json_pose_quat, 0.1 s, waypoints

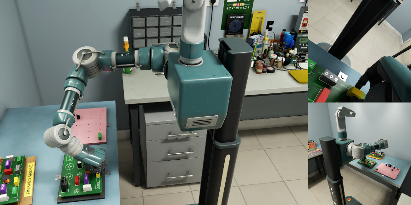R 391 41 34, -2 0 -100, -100 5 2, 6, tips 15 32 124, 16 60 125, 7 45 63, -10 43 56, -22 42 51. Base. Camera 295 856 885, -12 -82 -56, -99 14 0
{"arm": {"position": [0.391, 0.041, 0.034], "rotation": [0.007, 0.688, -0.725, -0.010], "gripper": 0.006, "thumb": [0.015, 0.032, 0.124], "index": [0.016, 0.060, 0.125], "middle": [0.007, 0.045, 0.063], "ring": [-0.010, 0.043, 0.056], "little": [-0.022, 0.042, 0.051]}, "base": [0.000, 0.000, 0.000]}

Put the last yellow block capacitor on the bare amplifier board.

{"arm": {"position": [0.390, 0.041, 0.034], "index": [0.015, 0.063, 0.125], "middle": [0.007, 0.044, 0.066], "ring": [-0.010, 0.042, 0.060], "little": [-0.022, 0.041, 0.053]}, "base": [0.000, -0.001, 0.001]}
